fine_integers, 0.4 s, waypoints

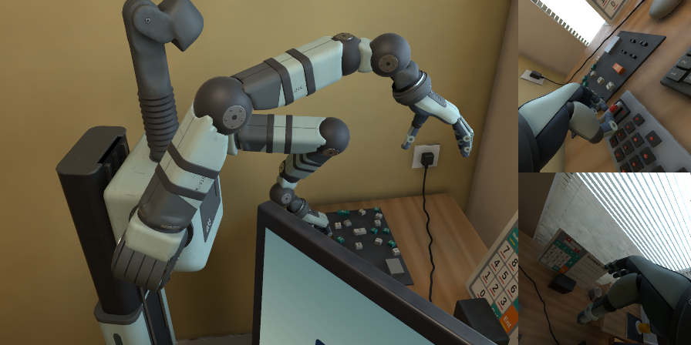R 562 15 565, 0 0 -100, 100 0 0, 81, tips 13 -10 103, 18 89 104, 3 90 105, -11 90 102. L 336 324 38, 1 0 -100, -97 -26 -1, 1, tips 15 -29 91, 15 -47 92, 5 -38 53, -8 -36 47. Base. Camera 402 -822 1065, -16 81 -56, 99 16 -6
56226,1484,56452,22212,22213,-44,8060,1252,-1034,10329,1776,8898,10428,330,8962,10528,-1056,8989,10218,33576,32404,3829,-24862,19126,-193,145,1484,-2858,9063,1537,-4719,9191,539,-3807,5311,-836,-3563,4682,0,0,0

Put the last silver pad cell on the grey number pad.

56235,1482,56444,22213,22214,-56,8060,1251,-1032,10330,1776,8896,10428,329,8961,10529,-1056,8988,10219,33457,32250,2364,-24324,19845,-180,0,1545,-3471,8739,1633,-4097,8810,539,-3762,5336,-833,-3526,4756,-1,-3,-1
